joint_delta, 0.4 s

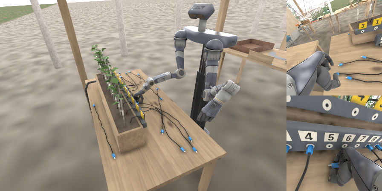R joints -55 40 70 64 -38 -40 35, 618 -49 2, 19 33 -92, 86 -50 0, 14, tips 17 26 106, 17 68 108, 6 44 74, -10 40 66, -22 39 60. L joints 56 44 6 84 32 -104 -21, 423 543 219, 10 -28 -95, -94 -34 0, 16, tips 17 -25 107, 17 -68 107, 7 -44 74, -10 -40 66, -21 -39 59. Torso joints 687. Base. Camera 990 1062 854, -30 -78 -55, -92 39 -5

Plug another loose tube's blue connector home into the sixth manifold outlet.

R543471471504668485308501t500499500i500500500m500500500r500500500l500500500 L500500500499500500500501t500500500i500500500m500500500r500500499l500500500 B500500500
